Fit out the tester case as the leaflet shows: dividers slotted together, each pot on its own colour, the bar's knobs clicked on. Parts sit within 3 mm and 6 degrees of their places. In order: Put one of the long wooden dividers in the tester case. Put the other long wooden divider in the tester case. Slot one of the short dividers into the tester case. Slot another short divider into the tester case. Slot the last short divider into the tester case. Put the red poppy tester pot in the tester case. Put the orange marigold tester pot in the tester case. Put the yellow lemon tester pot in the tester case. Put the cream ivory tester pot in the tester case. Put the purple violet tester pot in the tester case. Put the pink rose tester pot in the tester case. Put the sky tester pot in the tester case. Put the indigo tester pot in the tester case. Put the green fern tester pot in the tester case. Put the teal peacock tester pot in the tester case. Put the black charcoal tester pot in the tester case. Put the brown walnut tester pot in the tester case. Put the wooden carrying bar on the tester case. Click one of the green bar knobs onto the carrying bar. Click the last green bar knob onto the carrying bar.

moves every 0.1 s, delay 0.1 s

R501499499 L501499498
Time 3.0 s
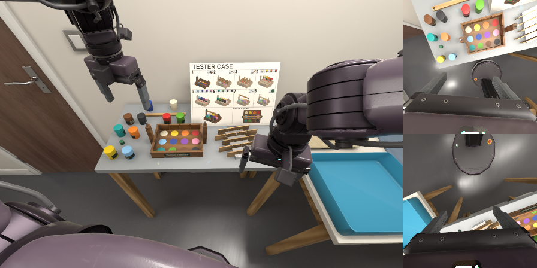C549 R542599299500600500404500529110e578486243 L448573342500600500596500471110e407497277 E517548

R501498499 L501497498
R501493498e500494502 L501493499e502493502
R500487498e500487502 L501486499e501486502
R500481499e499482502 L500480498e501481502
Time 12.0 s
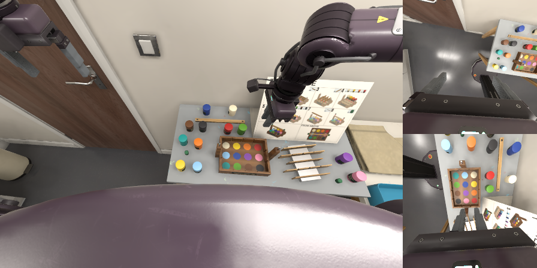C562 R555615321499600499505501600020e611519280 L417568324500600500600500501110e397493251 E500562

R514507501500518499500e504504498
R513507501501518500500e505506497
R514507500501518500500
R514507500500518500500
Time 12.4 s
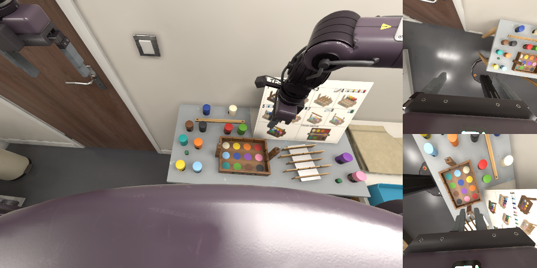C562 R561618322500600499534501594020e614521278 L417568324500600500600500501110e397493251 E500562

R514507500500518500500
R514507500500518500500
R514507500500519500500
R514508500500519500500
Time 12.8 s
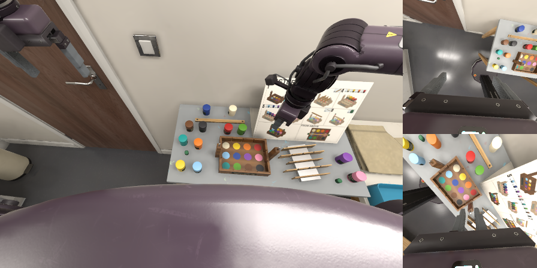C562 R567622323500600499559501581020e618525276 L417568324500600500600500501110e397493251 E500562

R514508499500518500500e506512496
R514507499500518499500e508514495
R514507499500518499500e506512496
R514507499501518500500e505507494
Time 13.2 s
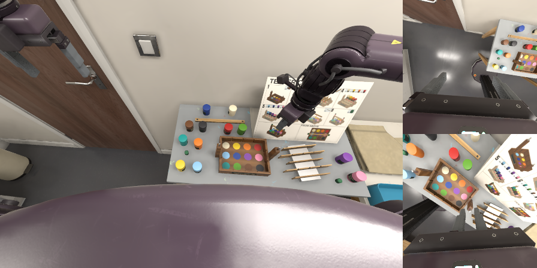C562 R573625323500600499580501560020e621530273 L417568324500600500600500501110e397493251 E500562

R514507498501518500500
R513507498500518500500
R513507498500519500500
R514507499500518500500
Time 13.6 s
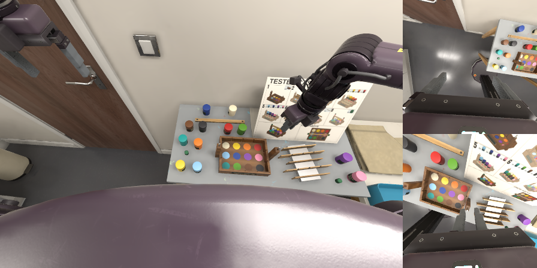C562 R580629323500600500593501536020e624534270 L417568324500600500600500501110e397493251 E500562

R514507498500518500500
R514507498500518499500
R514507497500518499500
R513507497500518500500
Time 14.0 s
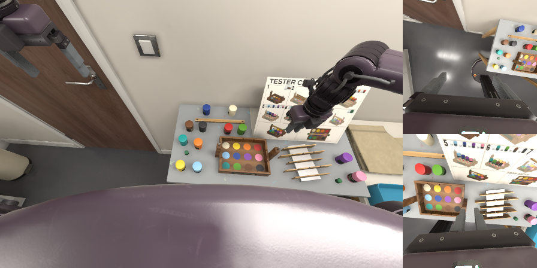C562 R586632323500600500600500508020e626537266 L417568324500600500600500501110e397493251 E500562

R513507497500519500500
R514506497501519500500
R514507496501518500500
R514507496500518500500
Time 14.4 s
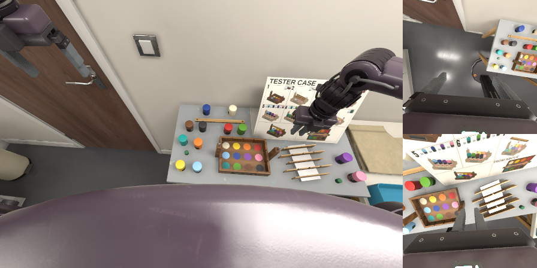C562 R592636322500600500598500479020e628540262 L417568324500600500600500501110e397493251 E500562

R513507497500518500500
R513507497500518500500e502511496
R514507496500518499500e502509495
R514507496500518499500
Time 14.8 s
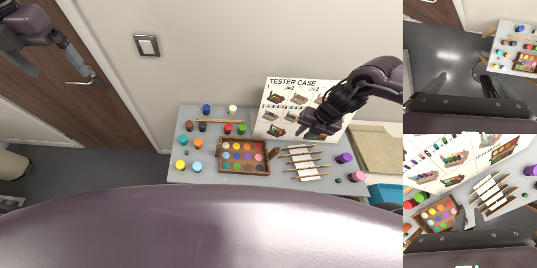C562 R598639321499600500588501452020e629544259 L417568324500600500600500501110e397493251 E500562

R513507497500518500500
R513507496500519500500
R513507496500519500500
R514507497500518500500
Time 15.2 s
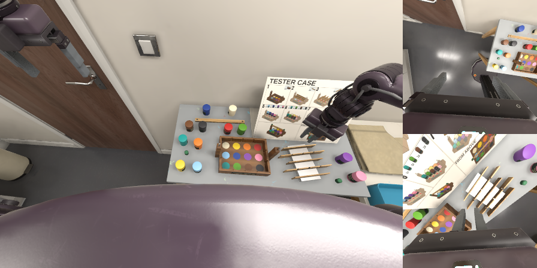C562 R605643320500600500571500429020e630546256 L417568324500600500600500501110e397493251 E500562

R514507496500518500500
R513507496500518499500
R512507497500518499500
R512507497500519500500
